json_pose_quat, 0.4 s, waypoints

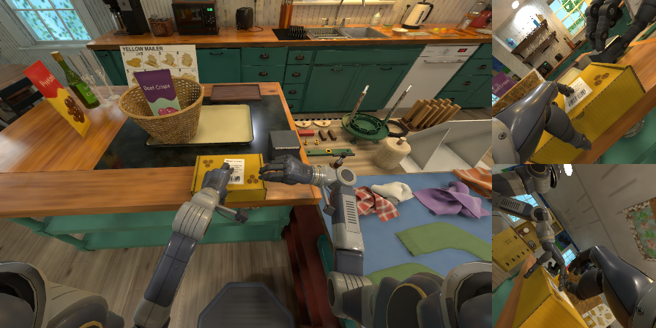R 438 -60 132, 22 87 -44, -19 48 86, 18, tips 15 30 124, 24 63 125, 6 64 125, -10 40 66, -21 39 60. L 449 68 65, 42 -5 -91, -89 19 -42, 96, tips 15 12 123, 24 -107 124, 6 -107 125, -10 -40 66, -21 -39 60. Base. Head 0 49. Camera 108 -1 578, 65 0 -76, 0 -100 0
{"right": {"position": [0.438, -0.060, 0.132], "rotation": [0.144, -0.024, 0.849, 0.509], "gripper": 0.018, "thumb": [0.015, 0.030, 0.124], "index": [0.024, 0.063, 0.125], "middle": [0.006, 0.064, 0.125], "ring": [-0.010, 0.040, 0.066], "little": [-0.021, 0.039, 0.060]}, "left": {"position": [0.449, 0.068, 0.065], "rotation": [0.149, -0.618, 0.756, -0.157], "gripper": 0.096, "thumb": [0.015, 0.012, 0.123], "index": [0.024, -0.107, 0.124], "middle": [0.006, -0.107, 0.125], "ring": [-0.010, -0.040, 0.066], "little": [-0.021, -0.039, 0.060]}, "base": [0.000, 0.000, 0.000], "head": [0.000, 0.861]}

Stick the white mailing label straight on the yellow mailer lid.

{"right": {"position": [0.428, -0.101, 0.148], "rotation": [0.174, 0.028, 0.851, 0.495], "gripper": 0.069, "thumb": [0.015, 0.001, 0.124], "index": [0.024, 0.093, 0.125], "middle": [0.006, 0.093, 0.125]}, "left": {"position": [0.427, 0.071, 0.078], "rotation": [0.125, -0.605, 0.773, -0.143], "index": [0.024, -0.106, 0.124], "middle": [0.006, -0.102, 0.126]}, "head": [-0.001, 0.861]}
